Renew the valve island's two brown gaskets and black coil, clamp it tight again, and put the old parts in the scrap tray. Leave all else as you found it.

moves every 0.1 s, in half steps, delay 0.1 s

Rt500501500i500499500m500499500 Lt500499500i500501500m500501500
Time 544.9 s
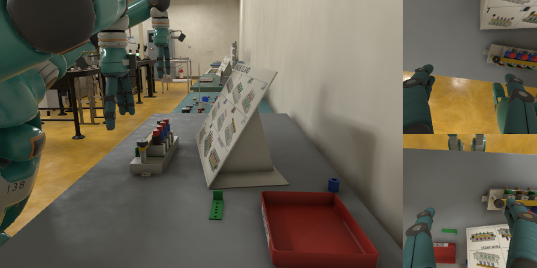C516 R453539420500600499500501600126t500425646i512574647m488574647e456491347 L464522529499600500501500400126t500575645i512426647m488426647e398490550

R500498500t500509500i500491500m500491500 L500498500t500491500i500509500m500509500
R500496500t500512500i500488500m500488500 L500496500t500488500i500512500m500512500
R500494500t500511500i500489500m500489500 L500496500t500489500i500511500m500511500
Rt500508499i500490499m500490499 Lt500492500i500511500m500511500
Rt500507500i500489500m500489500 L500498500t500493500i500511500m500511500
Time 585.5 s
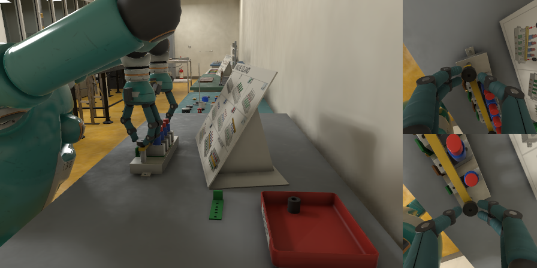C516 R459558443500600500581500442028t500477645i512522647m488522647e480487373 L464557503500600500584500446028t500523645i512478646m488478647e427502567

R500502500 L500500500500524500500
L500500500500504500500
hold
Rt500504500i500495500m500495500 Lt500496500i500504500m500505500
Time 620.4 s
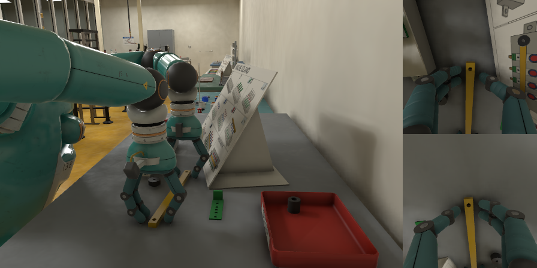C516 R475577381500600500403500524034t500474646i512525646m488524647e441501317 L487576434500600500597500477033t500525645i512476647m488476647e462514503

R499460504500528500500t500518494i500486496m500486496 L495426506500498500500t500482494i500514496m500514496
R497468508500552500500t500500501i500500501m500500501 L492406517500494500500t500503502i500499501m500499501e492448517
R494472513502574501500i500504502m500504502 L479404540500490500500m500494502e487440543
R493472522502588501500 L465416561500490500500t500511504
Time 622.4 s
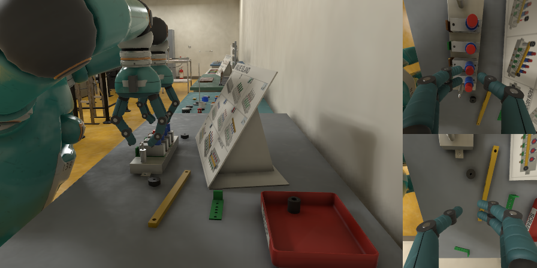C516 R467547406500600500600500494026t500478646i512521647m488521647e461497332 L468549468500600500600500491027t500523645i512479647m488479646e450498539

L500500500
hold
L500504500
L502518501
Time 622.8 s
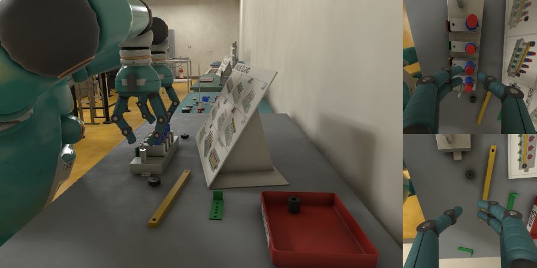C516 R467547406500600500600500491026t500478646i512521647m488521647e461497332 L468549468500600500600500491027t500523645i512479647m488479646e450498539

L502534501
L502540501
L500534500
L501530498
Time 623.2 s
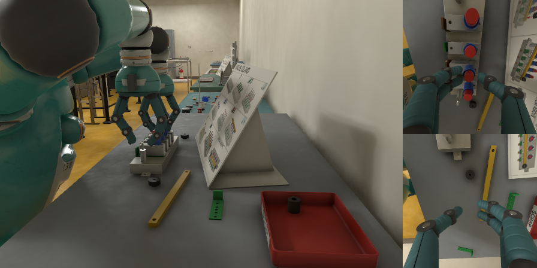C516 R467547406500600500600500491026t500478646i512521647m488521647e461497332 L468556468500600500600500491027t500523645i512479647m488479646e451501540

L500528500
L500518500
hold
hold
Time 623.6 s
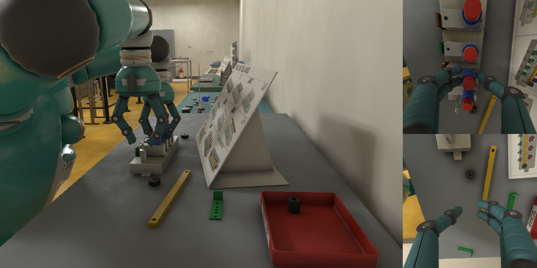C516 R467547406500600500600500491026t500478646i512521647m488521647e461497332 L468561468500600500600500491027t500523645i512479647m488479646e452504540

hold
Rt500501500i500499500m500499500 Lt500495500i500505500m500504500
Rt500505499i500496499m500496499
Rt500504500i500497500m500496500 Lt500495500i500505500m500504500
Rt500503499i500498499m500497499 Lt500495500i500505500m500504500
Rt500507497i500494498m500494498 Lt500495500i500505500m500504500
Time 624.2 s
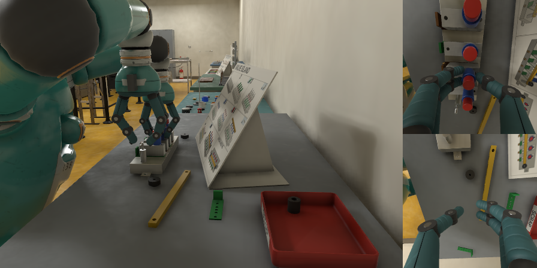C516 R467547406500600500600500491020t500481645i512519646m488518646e461497332 L468561468500600500600500491019t500518645i512483647m488482646e452504540

Rt500501500i500499500m500499500 Lt500501500i500501500m500504500
Rt500505499i500497499m500496499 Lt500497498i500503498m500502499
Rt500507498i500495499m500494499 Lt500491496i500507497m500505498
Rt500499500i500500501m500500501 Lt500486494i500510496m500508496
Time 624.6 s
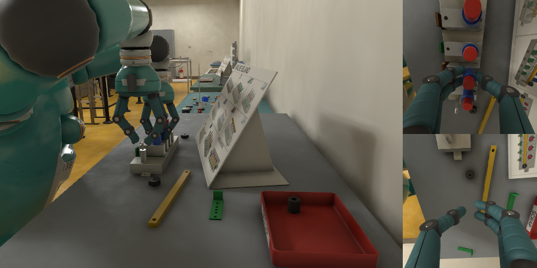C516 R467547406500600500600500491014t500485644i512516646m488515646e461497332 L468561468500600500600500491017t500518646i512484647m488484647e452504540

Rt500495502m500503502 Lt500486495
R496500515 L500492500
R491500541 L500480500t500488495m500508497
R484500572500500497500m500501500 L502462501m500509497
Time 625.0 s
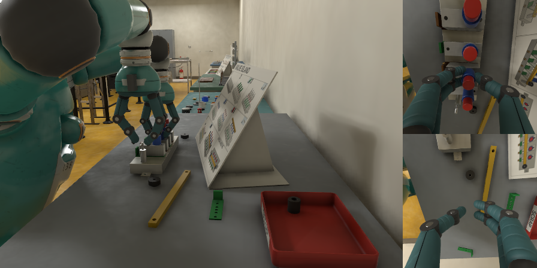C516 R466547407500600500600500491015t500484645i512515646m488515647e462497333 L468560468500600500600500491014t500515645i512485646m488484646e452504540

R477502597i500501500 L500442503
R475502613501500496500 L509420512e485456503
R473504619501500496500e558484637 L519404528e477450510
R470508622501500496500e543482643 L536410548e474462520
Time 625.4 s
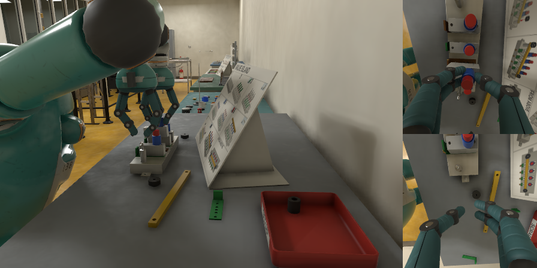C516 R463547426502600499600498491017t500482645i512516646m488516647e477496354 L469548469500600500600500491014t500515645i512485646m488484646e450498540

R470510622501500496500 L553438575
R473518619501500496500 L565470592
R475528613501500496500 L567496596
R479534591501500496500 L557512580
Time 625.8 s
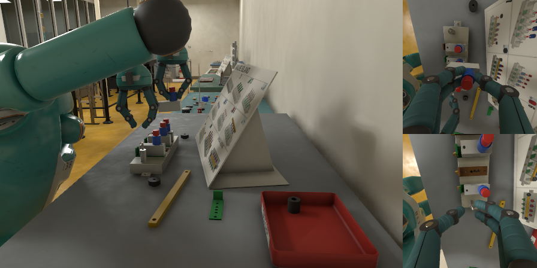C516 R457549450505600499599494491017t500482645i512517646m488516647e484493386 L478534481500600500600500491014t500515645i512485646m488484646e444494546

R487538559 L538524553
R493532528502500497500 L520524526
L508512509
R500502500 L502502501
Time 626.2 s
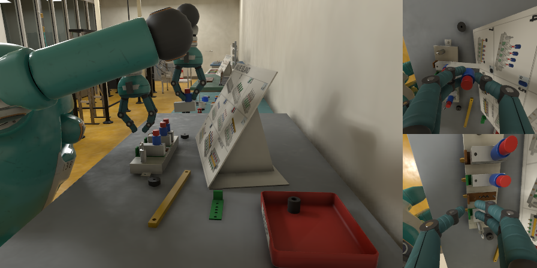C516 R454557467508600499599491491017t500482645i512517646m488516647e484496402 L488538496499600500600501491014t500515645i512485646m488484646e442498551

hold
hold
R502524501
R502546504
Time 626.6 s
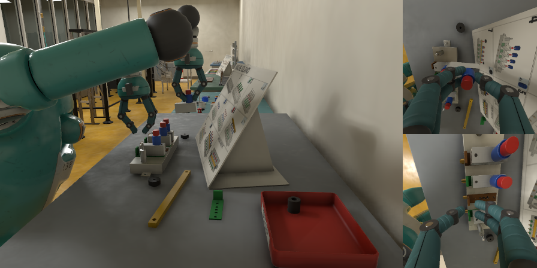C516 R454558467509600499599491491017t500482645i512517646m488516647e484496402 L489539496500600500600500491014t500515645i512485646m488484646e442498551

R500546503
R500532500
R501526498
R500522500
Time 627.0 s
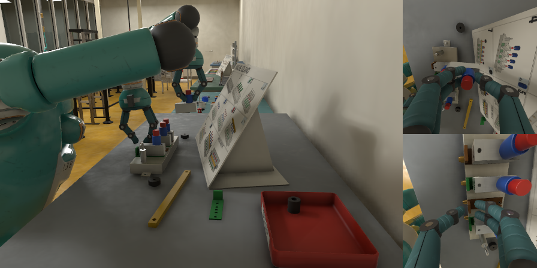C516 R454566467509600499599491491017t500482645i512517646m488516647e485501403 L489539496500600500600500491014t500515645i512485646m488484646e442498551

R500514500
hold
R500500500
hold
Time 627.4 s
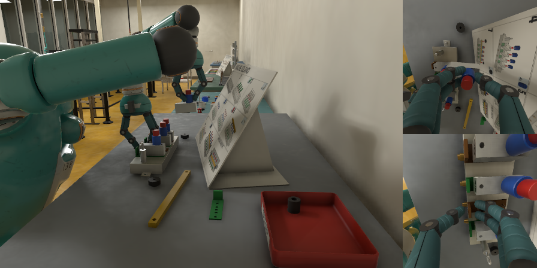C516 R454570467509600499599491491017t500482645i512517646m488516647e485503403 L489539496500600500600500491014t500515645i512485646m488484646e442498551

Rt500506501i500496501m500496501
hold
Rt500506500i500496501m500495500
Rt500505499i500494500m500494499
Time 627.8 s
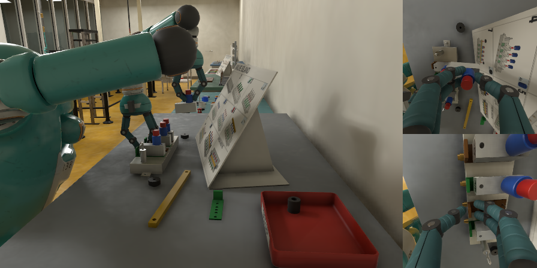C516 R454569467509600499599491491011t500486646i512514647m488514648e485503403 L489539496500600500600500491014t500515645i512485646m488484646e442498551

Ri500495499
hold
Rt500503499
Rt500505499i500498500m500497499
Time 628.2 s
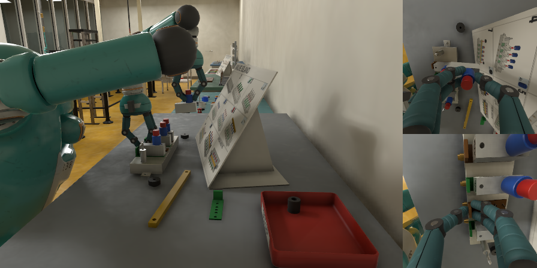C516 R454569467509600499599491491003t500490646i512510647m488510647e485503403 L489539496500600500600500491014t500515645i512485646m488484646e442498551

Rt500506498i500497499m500496498
Rt500506498i500496499m500494498
Rt500506497i500495498m500493497
Ri500494498 Lt500489496i500510496
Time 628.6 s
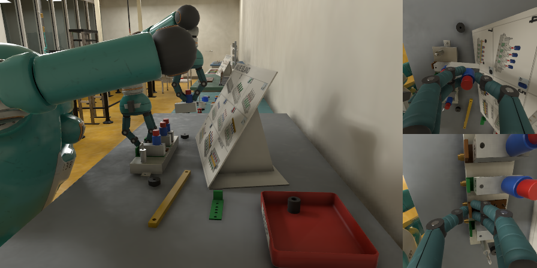C516 R454569467509600499599491491001t500491646i512509647m488509647e485503403 L489539496500600500600500491014t500515645i512485646m488484646e442498551

Ri500493497m500492497
hold
R503494500
R503486500
